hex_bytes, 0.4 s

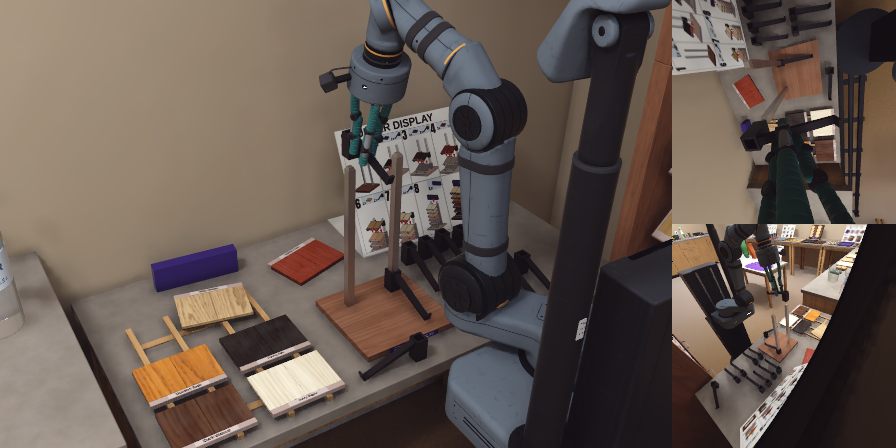R 47 633 1250, -13 97 21, 86 22 -46, 22. Base. Camera 1037, 0 53 85, 100 0 0

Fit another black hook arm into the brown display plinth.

7E980C919800800800E35800800800
